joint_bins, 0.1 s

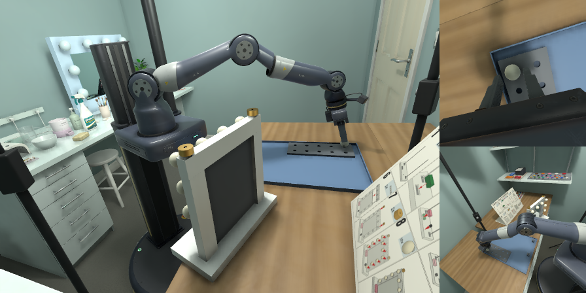R joints -43 82 27 -6 57 22, 600 476 57, 24 10 -97, 41 -91 0, 38. Torso joints 580. Base. Camera 843 -413 454, -66 62 -43, 72 68 -12

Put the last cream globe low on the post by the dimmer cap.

128 133 122 128 128 128 88 128 128 128 128
